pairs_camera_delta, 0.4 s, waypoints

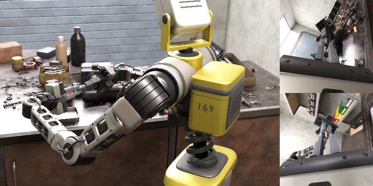R -206 -26 1611, -61 29 -74, -46 64 62, 17. L -240 -10 1570, 61 -29 74, 10 95 29, 12. Camera 1619, 3 -92 -39

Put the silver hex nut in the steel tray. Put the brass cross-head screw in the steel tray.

R: position x=+0 y=+0 z=+0 rotation rx=-31.8 ry=+15.5 rz=-39.1 | L: position x=+0 y=+0 z=+0 rotation rx=+32.3 ry=-15.6 rz=+39.4 grip=-12
